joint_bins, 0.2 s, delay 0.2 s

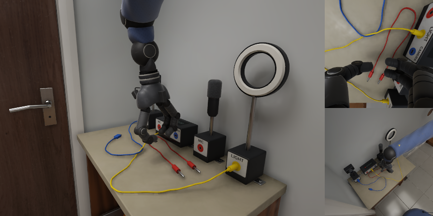R joints 105 17 -113 100 -72 1 160, 788 0 72, 17 -6 -98, 97 21 15, 27, tips 0 -25 158, 15 24 160, -15 24 160. Torso joints 712. Base. Camera 478 -466 304, 55 80 -23, 83 -56 2

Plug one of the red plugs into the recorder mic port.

133 131 118 125 133 143 142 44 128 128 128 128 128 128 128 128 128 127 128 128 128
